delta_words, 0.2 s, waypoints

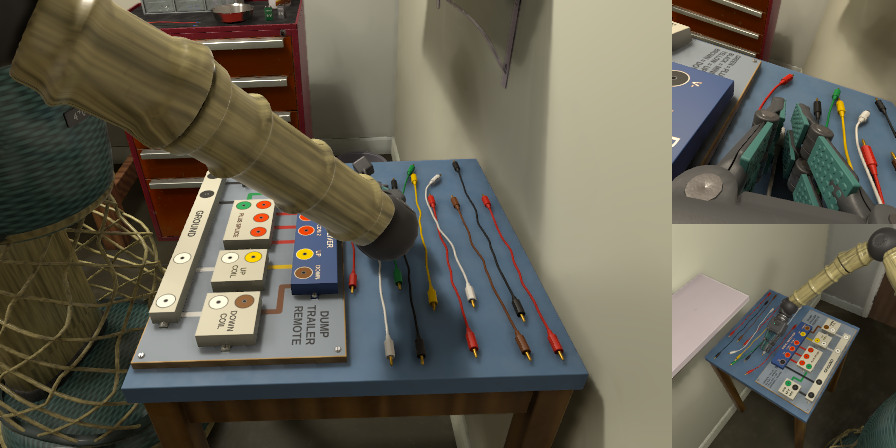R 48 463 733, -1 38 93, 100 0 2, 10. Camera 493, -2 58 82, 100 3 0

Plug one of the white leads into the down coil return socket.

R left 8 up 16 away 4 cw 5 close 10
